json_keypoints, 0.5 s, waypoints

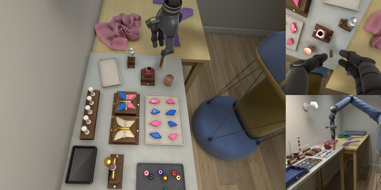R 675 -164 127, 1 -5 -100, 16 -98 6, 32, tips 0 -28 177, 15 26 178, -15 26 178. Camera 873 327 637, -14 -47 -87, -98 18 6
{"arm": {"points": [673.1, -157.6, 246.7, 670.5, -138.6, 125.5, 679.0, -189.6, 128.4], "thumb": [0.0, -28.1, 176.9], "index": [15.2, 26.2, 178.1], "middle": [-15.2, 26.2, 178.5]}}

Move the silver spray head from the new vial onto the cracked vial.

{"arm": {"points": [779.2, -193.2, 249.3, 775.5, -170.9, 128.3, 784.6, -225.4, 130.6], "thumb": [0.0, -29.9, 176.9], "index": [15.2, 28.6, 178.1], "middle": [-15.2, 28.2, 178.5]}}
